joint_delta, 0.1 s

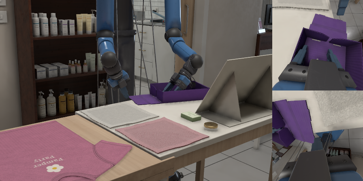R joints 25 -15 99 24 -103 -17, 281 -213 802, -12 49 -86, -15 -87 -47, 0. L joints -17 2 77 43 -77 -92, 392 -34 801, -11 -66 -74, -98 17 0, 70. Torso joints 760. Base. Camera 1690 -1089 1272, -80 53 -26, 55 84 2

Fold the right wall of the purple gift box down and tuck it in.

R500499494501508501501 L496499491496506498501 B500500500
